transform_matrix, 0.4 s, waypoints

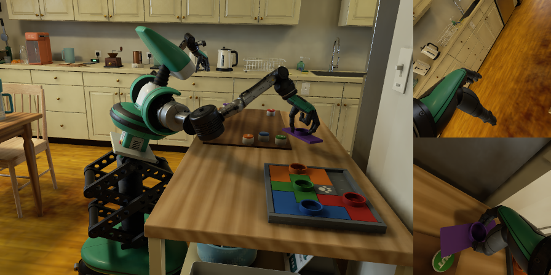R 563 -491 949, 1 0 -100, 78 -63 1, 47, tips 16 14 124, 24 76 125, 6 75 125, -11 43 56, -22 42 51. L 510 510 1057, 0 0 -100, -87 -49 0, 96, tips 15 12 123, 21 -106 124, 4 -106 125, -12 -107 122, -28 -104 102. Base. Camera -160 -1423 1284, 33 89 -32, 94 -34 2
right matrix: 0.626 0.780 0.007 0.563 0.780 -0.626 -0.001 -0.491 0.004 0.007 -1.000 0.949; gripper: 0.047; thumb: 0.016 0.014 0.124; index: 0.024 0.076 0.125; middle: 0.006 0.075 0.125; ring: -0.011 0.043 0.056; little: -0.022 0.042 0.051
left matrix: 0.487 -0.873 0.000 0.510 -0.873 -0.487 0.000 0.510 0.000 0.001 -1.000 1.057; gripper: 0.096; thumb: 0.015 0.012 0.123; index: 0.021 -0.106 0.124; middle: 0.004 -0.106 0.125; ring: -0.012 -0.107 0.122; little: -0.028 -0.104 0.102
base: 0.000 0.000 0.000

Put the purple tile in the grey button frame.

right matrix: 0.752 0.659 0.009 0.538 0.659 -0.752 -0.008 -0.592 0.002 0.012 -1.000 0.950; gripper: 0.032; thumb: 0.018 0.036 0.121; index: 0.023 0.066 0.124; middle: 0.006 0.065 0.122; little: -0.021 0.041 0.052
left matrix: 0.487 -0.873 -0.001 0.510 -0.873 -0.487 0.000 0.510 0.000 0.000 -1.000 1.057
